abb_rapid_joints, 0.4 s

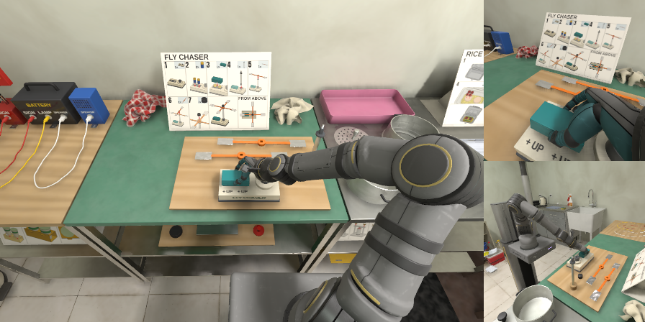R joints 43 38 58 127 10 -6 1, 464 182 80, -9 60 -79, 99 1 -10, 24, tips 12 14 104, 12 65 105, 6 37 53. Torso joints 550. Base. Head 1 50. Camera 16 159 698, 64 1 -77, 1 -100 0
MoveAbsJ [43.5,38.4,58.1,126.7,10.1,-5.7,0.9], vmax, fine, tool0;
g_MoveTo 24.5;
Set_thumb [11.7,13.9,104.3];
Set_index [12.2,64.7,105.3];
Set_middle [5.7,37.4,52.6];
Set_torso [550.4];
Set_base [0.0,0.0,0.0];
Set_head [0.6,50.4];

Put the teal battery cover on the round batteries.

MoveAbsJ [42.8,37.7,58.7,130.3,11.1,-13.9,-2.9], vmax, fine, tool0;
g_MoveTo 9.4;
Set_thumb [12.5,33.9,100.4];
Set_index [14.5,45.1,101.2];
Set_middle [5.7,37.4,52.5];
Set_head [0.5,50.4];
